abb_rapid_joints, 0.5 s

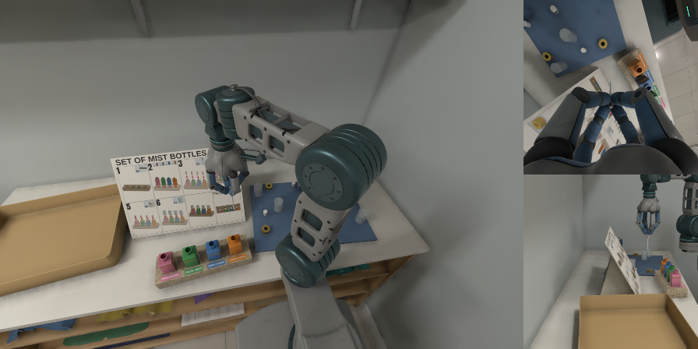R joints -2 -34 -9 109 2 81 -76, 458 165 248, 1 0 -100, -32 95 -1, 8, tips 0 -13 156, 13 0 157, 0 14 157, -13 0 157. Torso joints 544. Base. Camera 21 148 720, 71 -13 -70, -18 -98 0
MoveAbsJ [-1.8,-33.6,-9.4,108.6,2.2,80.7,-75.6], vmax, fine, tool0;
g_MoveTo 7.8;
Set_thumb [0.0,-13.1,156.3];
Set_index [13.3,0.0,156.7];
Set_middle [0.0,13.7,156.6];
Set_ring [-13.4,0.0,156.6];
Set_torso [543.7];
Set_base [0.0,0.0,0.0];

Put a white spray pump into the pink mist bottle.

MoveAbsJ [-17.9,-36.1,-5.9,104.5,-0.2,81.4,-54.8], vmax, fine, tool0;
g_MoveTo 0.0;
Set_thumb [0.0,-5.3,151.9];
Set_index [-0.2,0.0,149.0];
Set_middle [0.0,0.2,149.0];
Set_ring [0.1,0.0,149.0];
Set_base [0.2,0.0,0.0];
